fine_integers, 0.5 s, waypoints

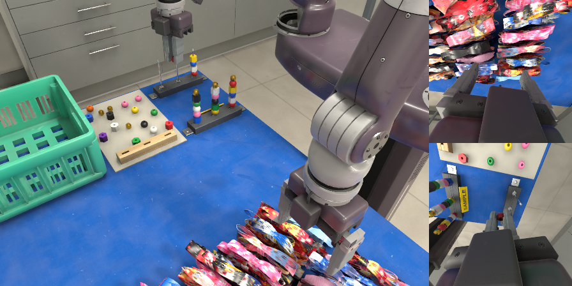R 287 -401 125, 1 0 -100, 37 -93 0, 16. L 372 179 107, 0 0 -100, 0 -100 0, 94. Base. Camera 650 329 566, -41 -61 -68, -83 56 0
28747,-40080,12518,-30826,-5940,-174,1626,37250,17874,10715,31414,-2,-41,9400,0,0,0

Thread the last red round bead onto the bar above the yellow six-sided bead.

21023,-43961,13979,-31327,-1859,20,2,37231,17866,10727,31425,-1,-11,9400,-2,2,1
